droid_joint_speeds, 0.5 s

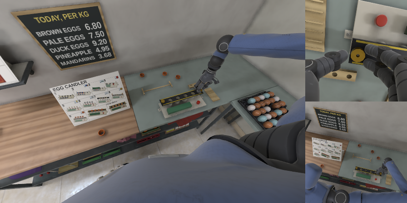R joints 97 74 -116 113 -72 -6 26, 590 -539 97, 0 0 -100, -20 98 0, 29, tips 0 -27 176, 15 25 178, -15 25 178. Torso joints 805. Base. Head -14 56. Camera 124 -27 788, 54 -13 -83, -25 -97 0

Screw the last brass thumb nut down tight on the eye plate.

[0.04, -0.02, -0.06, -0.01, 0.02, 0.01, -1.77, 0.81, 0.000, 0.000, 0.000, 0.000, 0.000, 0.000, 0.000, 0.000, 0.000, 0.003, 0.000, 0.000, 0.000, 0.00, 0.00]
